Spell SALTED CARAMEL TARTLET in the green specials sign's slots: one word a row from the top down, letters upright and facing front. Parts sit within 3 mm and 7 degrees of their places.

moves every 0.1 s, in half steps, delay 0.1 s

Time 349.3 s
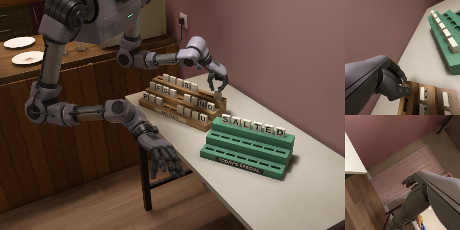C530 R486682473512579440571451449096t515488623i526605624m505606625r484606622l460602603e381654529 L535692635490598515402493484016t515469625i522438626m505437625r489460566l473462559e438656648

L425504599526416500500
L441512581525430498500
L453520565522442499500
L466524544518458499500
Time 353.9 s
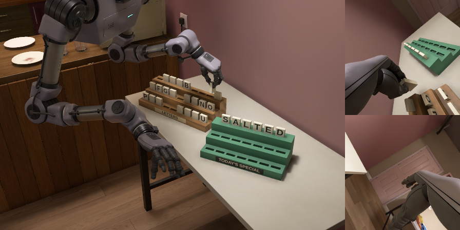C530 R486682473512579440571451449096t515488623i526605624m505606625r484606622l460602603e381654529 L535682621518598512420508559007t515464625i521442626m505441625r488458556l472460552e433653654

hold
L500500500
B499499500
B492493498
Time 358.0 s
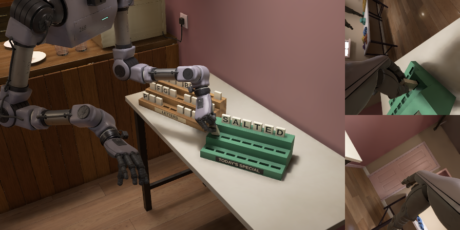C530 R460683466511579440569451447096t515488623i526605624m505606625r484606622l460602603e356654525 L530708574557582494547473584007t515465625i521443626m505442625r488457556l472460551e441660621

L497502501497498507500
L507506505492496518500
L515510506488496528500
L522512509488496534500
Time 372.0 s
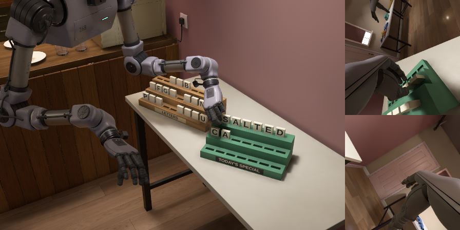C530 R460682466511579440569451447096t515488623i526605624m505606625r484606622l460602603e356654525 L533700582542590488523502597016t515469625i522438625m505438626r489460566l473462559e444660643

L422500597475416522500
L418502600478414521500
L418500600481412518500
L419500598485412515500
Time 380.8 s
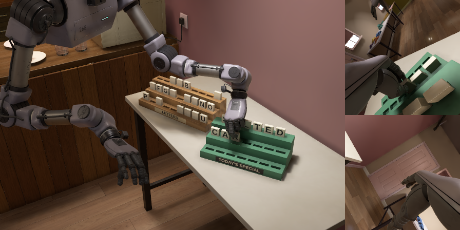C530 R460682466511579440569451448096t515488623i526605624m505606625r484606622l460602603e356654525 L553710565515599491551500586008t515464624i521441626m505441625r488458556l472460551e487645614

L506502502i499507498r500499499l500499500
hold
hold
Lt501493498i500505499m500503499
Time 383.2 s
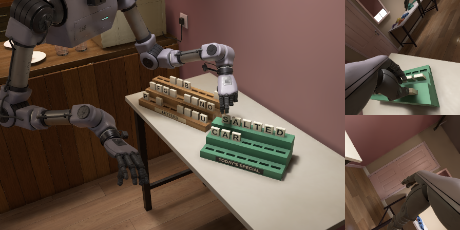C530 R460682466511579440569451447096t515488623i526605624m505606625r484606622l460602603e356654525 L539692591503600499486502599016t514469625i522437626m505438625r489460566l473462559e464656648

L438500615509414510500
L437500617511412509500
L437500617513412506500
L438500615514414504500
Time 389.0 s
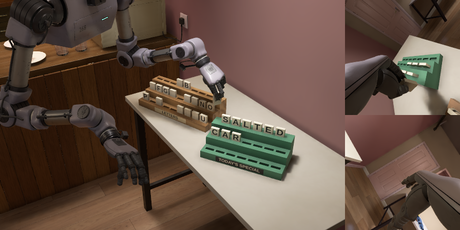C530 R460682466511579439569451448096t515488623i526605624m505606625r484606622l460602603e356654526 L540685595535593506473504596007t515464625i521442626m505442625r488458556l472461551e447659646

L561502383523580482500
L561510387526576481500
L562524391528572479500
L551542406528560481500
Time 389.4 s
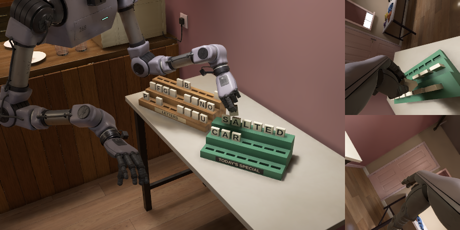C530 R460682466511579439569450448096t515488623i526605624m505606625r484606622l460602603e356654526 L553688571549587500525486596007t515464625i521442626m505442625r488458556l472461551e465656620

L539556423524548484500
L527564446518534488500
L514562471510520491500
L507554490504510495500
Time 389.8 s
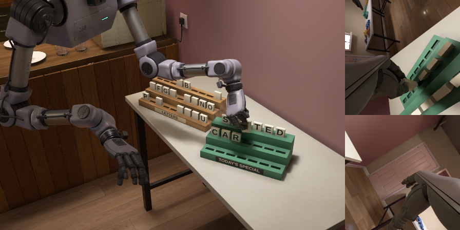C530 R460682466511579440569451448096t515488623i526605624m505606625r484606622l460602603e356654526 L560699559556583497547471583007t515464625i521442626m505442625r488458556l472461551e473651607

L501540498
L502528501
L500516500500500500500
L500508500
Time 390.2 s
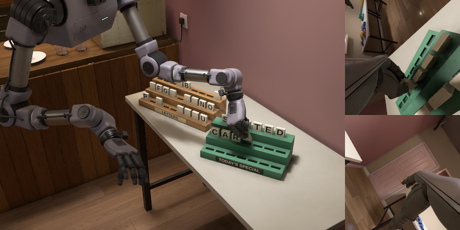C530 R460682466511579440569451447096t515488623i526605624m505606625r484606622l460602603e356654525 L560706558557582496548470582007t515464625i521442626m505442625r488458556l472461551e473650607

hold
hold
hold
L502508501494500504500
L501514503489500506500
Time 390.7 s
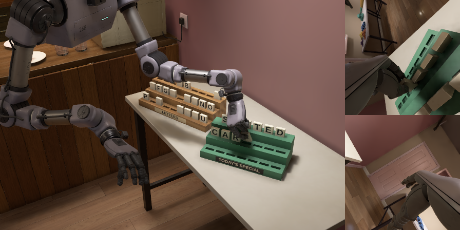C530 R460682466511579440569451448096t515488623i526605624m505606625r484606622l460602603e356654525 L560707558556583495549472583007t515464625i521442626m505442625r488458556l472461551e474650607

L499512502491500505500
L494508499
L493504497498500504500
L496504500496498509500
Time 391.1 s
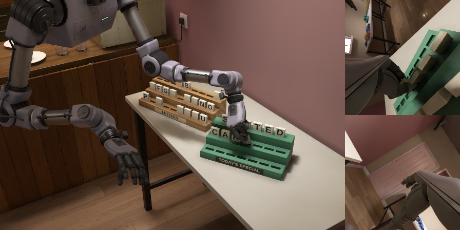C530 R460682466511579440569451448096t515488623i526605624m505606625r484606622l460602603e356654525 L559709558554584492550477584007t515464625i521442626m505441625r488458556l472461551e474651609

L507506505492496518500
L516510509488496528500
L522512509488496532500
L518512508490496533500
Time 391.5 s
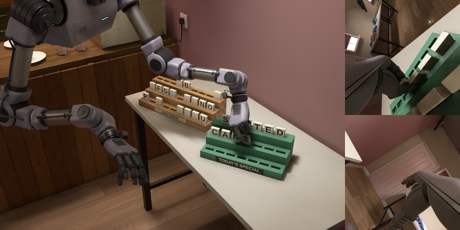C530 R460682466511579440569451448096t515488623i526605624m505606625r484606622l460602603e356654525 L562710559539591487550490586007t515464625i521442626m505442625r488458556l472461551e484646611

L509508504493498521500
L504502502
hold
hold
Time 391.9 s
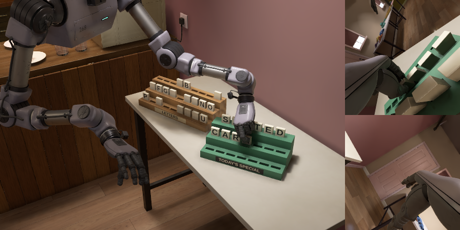C530 R460682466511579440569451448096t515488623i526605624m505606625r484606622l460602603e356654525 L562711560531594485550498587007t515464625i521442626m505442625r488458556l472461551e490643611

Lt501492498i500506498m500503499l500499500
Lt500497499i500502499m500501499
Lt500501500i500499500m500499500l500501500
Ll500501500
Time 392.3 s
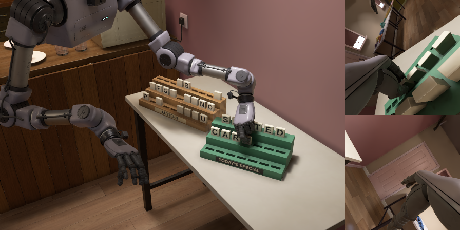C530 R460682466511579440569451448096t515488623i526605624m505606625r484606622l460602603e356654525 L562711560531594485550498587009t515466625i521442626m505441625r488458556l472460551e490643611

Li500499500m500499500
Lt500501500i500499500m500499500
Lt500503500i500497500m500497500
Lt500504500i500496500m500496500
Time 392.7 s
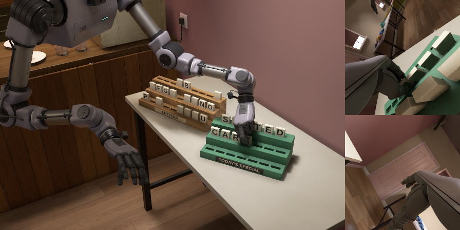C530 R460682466511579440569451447096t515488623i526605624m505606625r484606622l460602603e356654525 L562711560531594485550498587013t515467625i522440626m505439625r488458556l472461551e490643611

Lt500502500i500496500m500498500r500501503l500501503
Li500498499r500501505l500501504
L500498500m500501500r500501505l500501504
L500488500r500501503
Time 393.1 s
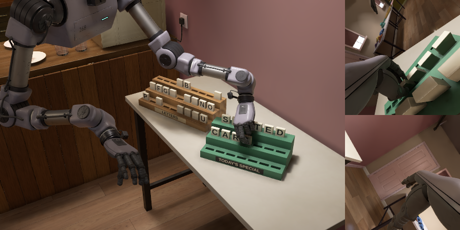C530 R460682466511579440569451447096t515488623i526605624m505606625r484606622l460602603e356654525 L562711560531594485550498587017t515469625i522436625m505437625r488459560l473462555e490643611

L498476504501496503500r500501502l500500502
L493460510500488504500i500501500r500501503l500500502
L489448521499478508500r500500504l500500503
L478442536497462512500r500500503
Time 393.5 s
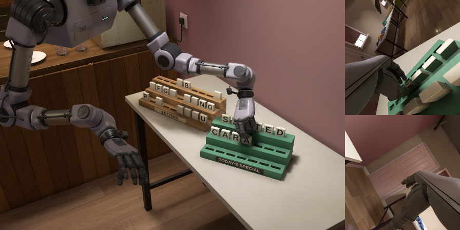C530 R460682466511579440569451447096t515488623i526605624m505606625r484606622l460602603e356654525 L561704562529595487543499590017t515469625i522437625m505438625r489460564l473462558e486646614

L472444551496448515500
L463458562496432520500r500500501
L460474574498420521500
L456488577500414520500
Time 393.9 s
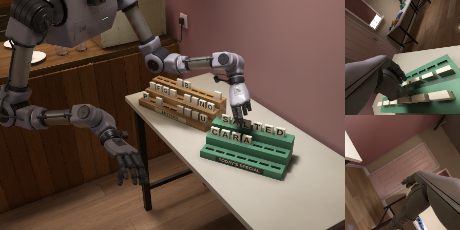C530 R460682466511579440569451447096t515488623i526605624m505606625r484606622l460602603e356654525 L554695574521598497499504600017t515469625i522437625m505438625r489460566l473462559e472655627

L455496579504412517500
L456500577505412513500
L455502579509410510500
L455502579512412507500
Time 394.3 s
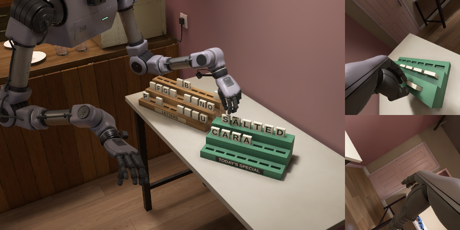C530 R460682466511579440569451447096t515488623i526605624m505606625r484606622l460602603e356654525 L545694591509599509441498580017t515469625i522437625m505438625r489460566l473462559e454660634

L455502579515412504500
L455502581519410502500
L456502577520412500500
L456502577523414497500
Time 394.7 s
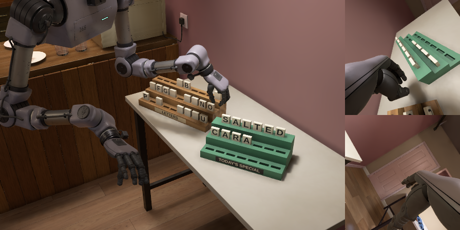C530 R460682466511579440569451447096t515488623i526605624m505606625r484606622l460602603e356654525 L535694607497598521405490530017t515469625i522437625m505438625r489460566l473462559e440660631

L455504581527412494500
L453504580530414491500
L455504579533416490500
L456516577533420488500
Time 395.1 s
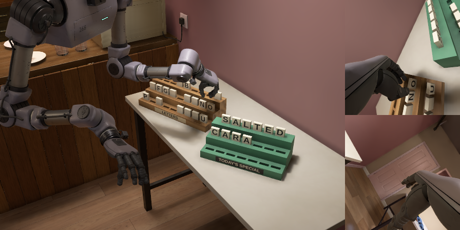C530 R460682466511579440569451447096t515488623i526605624m505606625r484606622l460602603e356654525 L525695624485593534405496469017t515469625i522437625m505438625r489460566l473462559e434660627

L460528574534424486500
L465540561532436486500
L473544547529448488500
L482540532521464492500
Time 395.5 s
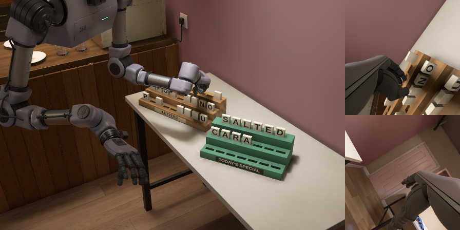C530 R460682466511579440569451447096t515488623i526605624m505606625r484606622l460602603e356654525 L518701637476587544430516431017t515469625i522437625m505438625r489460566l473462559e436660629

L489530521513478495500
L492520514
L494512508502496501500
hold
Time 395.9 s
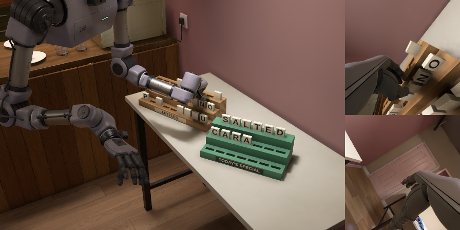C530 R460682466511579440569451447096t515488623i526605624m505606625r484606622l460602603e356654525 L516706641474585546437522425017t515469625i522437625m505438625r489460566l473462559e438660630

hold
hold
hold
L501512498
L501522498
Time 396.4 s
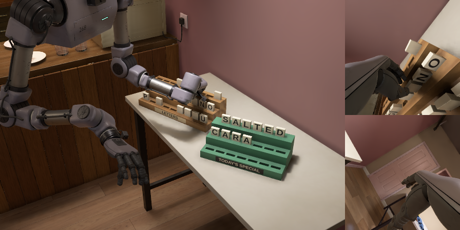C530 R460682466511579440569451447096t515488623i526605624m505606625r484606622l460602603e356654525 L516707641473585546438522425017t515469625i522437625m505438625r489460566l473462559e438660630

L499526497
L498524499
L500516500
hold
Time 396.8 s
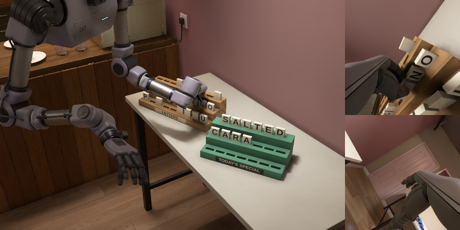C530 R460682466511579440569451448096t515488623i526605624m505606625r484606622l460602603e356654525 L516711641473584546438522425016t515469625i522438625m505438625r489460566l473462559e439660629

hold
hold
Lt500495499i500502500m500503500
Lt500493499i500504500m500505500
L500500500m500505500
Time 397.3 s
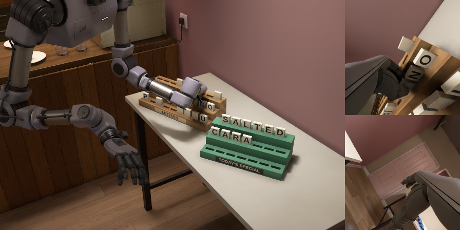C530 R460682466511579440569451447096t515488623i526605624m505606625r484606622l460602603e356654525 L516711641474585546438522425011t515466624i522440625m505440625r489460566l473462559e439660629

Lt500501500i500504500m500500499
Lt501498499i500499500m500502499
Lt501493498i500501499m500503498r500500499
Lt501488497i500503499m500505499r500500497l500500497
